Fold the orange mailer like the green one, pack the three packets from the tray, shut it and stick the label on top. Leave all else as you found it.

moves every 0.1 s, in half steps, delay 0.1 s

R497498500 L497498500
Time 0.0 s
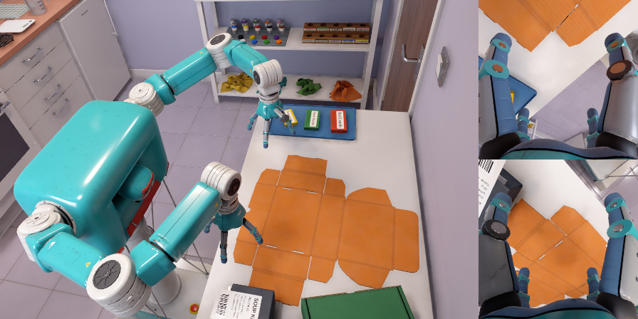C545 R477704383500600501529500596126t500427623i572500623m500572623r428500623e428661331 L507700480500600500472500404126t500573623i573500623m500427623r427500623e470659542

R490504482500480500500 L484500487500480500500
R480514454500450500500 L462506467500450500500
R470520433500432500500 L448508450500432500500
R468522428500426500500 L444510445500426500500
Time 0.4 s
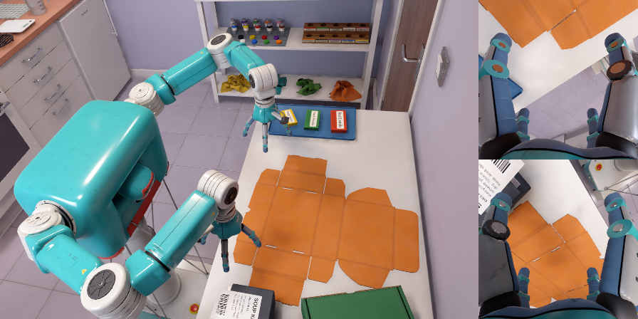C545 R474707377500600500505500600126t500427623i572500623m500572623r428500623e426663327 L502701475500600500496500400126t500573623i573500623m500427623r427500623e471659541

R471520438500434500500 L444510448500426500500
R477514451499446498500 L445510450500426500500
R484508469499464498500 L444510448500424500500
R493502488 L444510448500424500500e509484464
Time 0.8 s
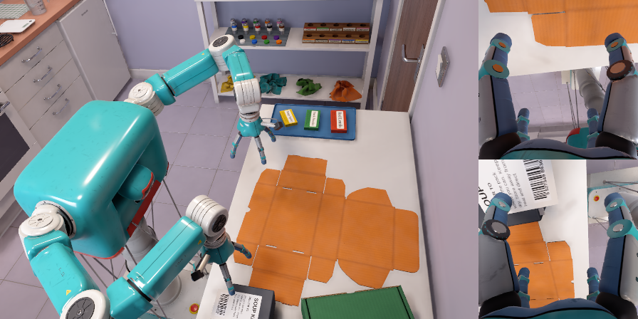C545 R469711364500600500459500591126t500427623i572500623m500572623r428500623e416668315 L489704462500600500555500417126t500573623i573500623m500427623r427500623e474657533

L445510450500424500500
L445510450500424500500
L445510450500426500500
L444510448500426500500
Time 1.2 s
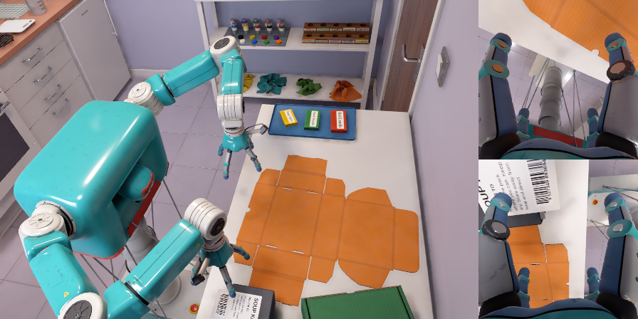C545 R469712363500600500458500591126t500427623i572500623m500572623r428500623e416668315 L479707452500600500588500452126t500573623i573500623m500427623r427500623e475654526

L444512448500424500500
L444510448500424500500
L452508454500432500500
L462506464500448500500
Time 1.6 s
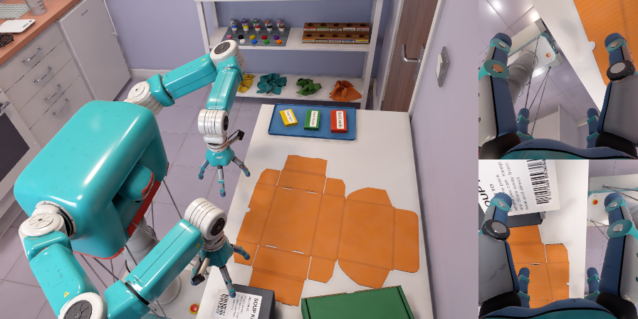C545 R469712363500600500458500591126t500427623i572500623m500572623r428500623e416668315 L466710440500600500599500511126t500573623i573500623m500427623r427500623e477651511

L476504478500466500500
hold
hold
L498496501
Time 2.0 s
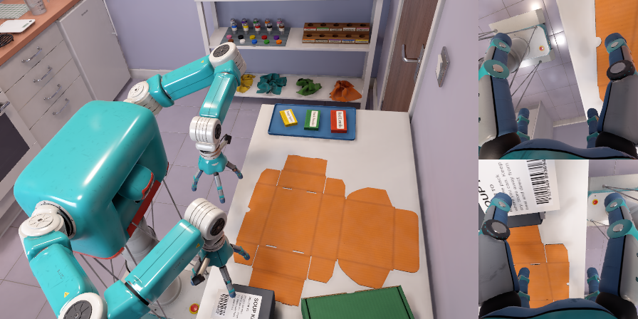C545 R469712363500600500458500591126t500427623i572500623m500572623r428500623e416668315 L464711437500600500597500526126t500573623i573500623m500427623r427500623e477650507

hold
hold
R497494500 L496494501
Re496490498
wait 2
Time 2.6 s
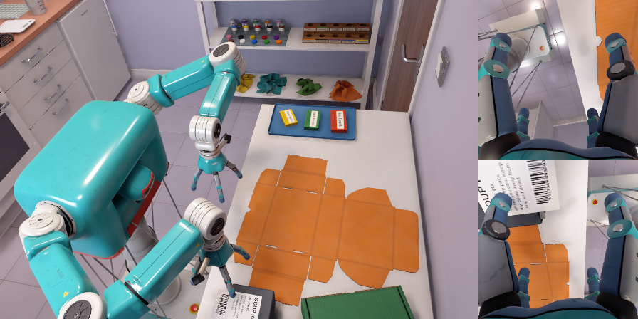C545 R469711363500600500458500591126t500427623i572500623m500572623r428500623e416666315 L463710437500600500597500525126t500573623i573500623m500427623r427500623e477650507

R497498500
hold
B499500506
B496500516
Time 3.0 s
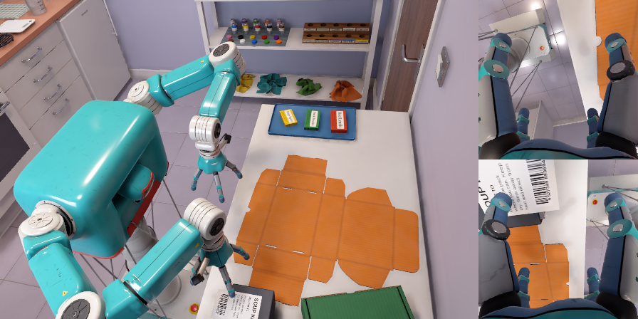C545 R469711364500600500458500591126t500427623i572500623m500572623r428500623e416666315 L463710437500600500597500526126t500573623i573500623m500427623r427500623e476650508

B493500529
R497496505 L495496504 B491501541
R498496504500498500500 B489502551
R501498502 L501498502 B487503561
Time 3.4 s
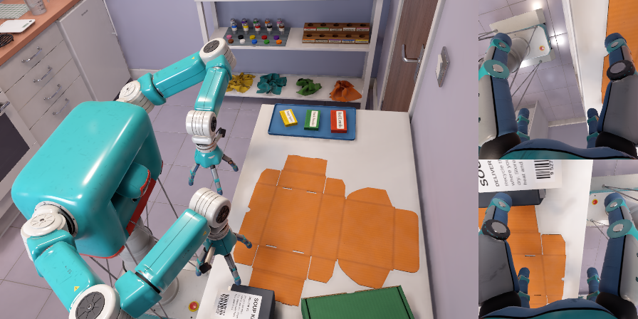C545 R472711374500600500449500586126t500427623i572500623m500572623r428500623e425667320 L459710446500600500594500535126t500573623i573500623m500427623r427500623e465650518

B485504571
B484506580
R501498502 L498498501 B483508588
L500498503500498500500 B483510595
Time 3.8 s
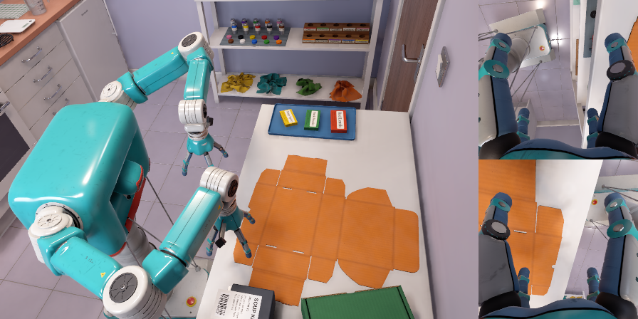C545 R476711392500600500434500575126t500427623i572500623m500572623r428500623e439667330 L450710461500600500586500551126t500573623i573500623m500427623r427500623e444650532

B483511600
R498498501 B484514601
B485516599
B487518593
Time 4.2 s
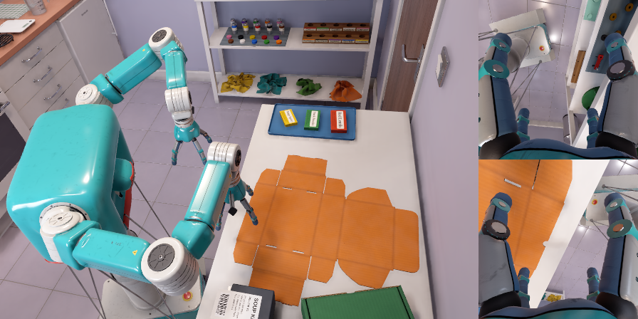C545 R477711411500600500421500562126t500427623i572500623m500572623r428500623e451667342 L439710474500600500574500567126t500573623i573500623m500427623r427500623e423650542

B490520586
B493522578
B495524565
B497526547
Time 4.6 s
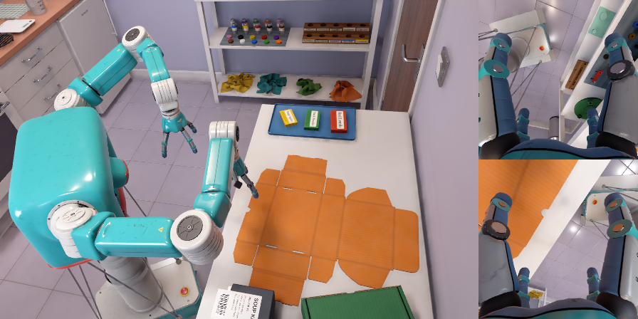C545 R476711433500600500411500545126t500427623i572500623m500572623r428500623e465667363 L426710487500600500559500580126t500573623i573500623m500427623r427500623e393650551

R500498497 B499528530
R499496496 L500498497 B503529517
B514530513
L501498502 B529531507
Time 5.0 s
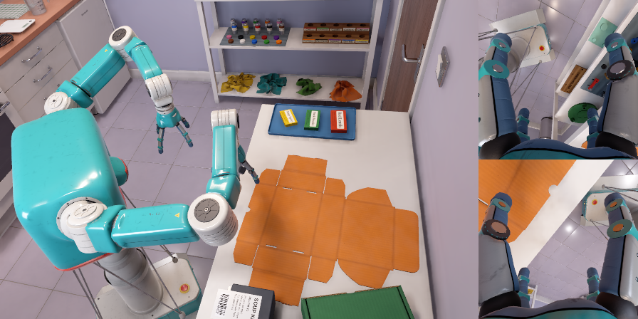C545 R477710445500600501406500535126t500427623i572500623m500572623r428500623e474667374 L422710494500600501551499586126t500573623i573500623m500427623r427500623e384650555

L507500505500502500500 B543530506
R506502501 L506500501 B552529513
B555530517
B552530514
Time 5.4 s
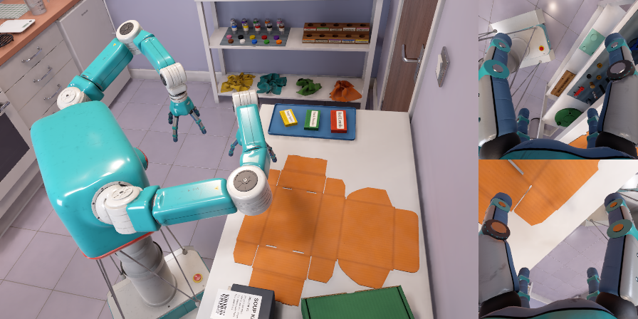C545 R495711468500600500404500526126t500427623i572500623m500572623r428500623e498667396 L436710511500600501543499590126t500573623i573500623m500427623r427500623e391650567

B544530507
B531531497
hold
R494494492 B505533472
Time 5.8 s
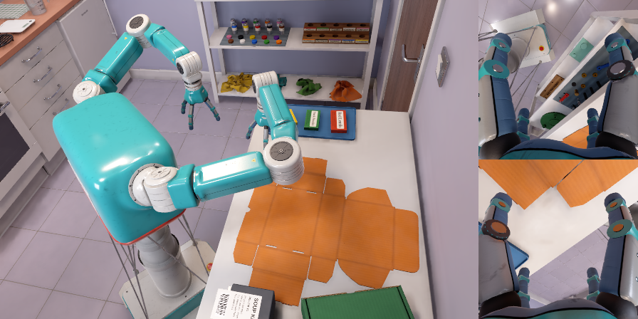C545 R506712481500600500403500522126t500427623i572500623m500572623r428500623e511667409 L445711522500600500540500592126t500573623i573500623m500427623r427500623e397650575

R497494490502502499500 B504531476
L501498502 B506530474
R502500506 B507530455
B509529437
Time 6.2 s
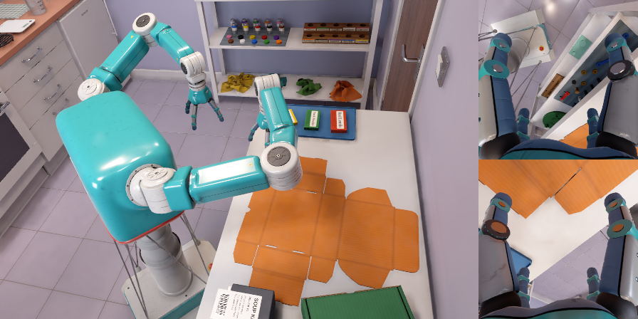C545 R508711475500600500404500528126t500427623i572500623m500572623r428500623e510667403 L450711520500600500545500589126t500573623i573500623m500427623r427500623e405650576

R497496490 L498494491 B511527429
B513525417
R503500500 B514523404
L502498496 B515521397
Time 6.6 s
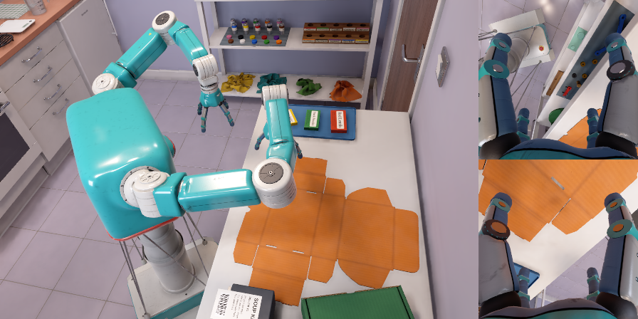C545 R513711458500600500410500544126t500427623i572500623m500572623r428500623e503667387 L463710512500600500559500581126t500573623i573500623m500427623r427500623e428650574

B516517398
R498496501 B517514399
B518511395
B519508399
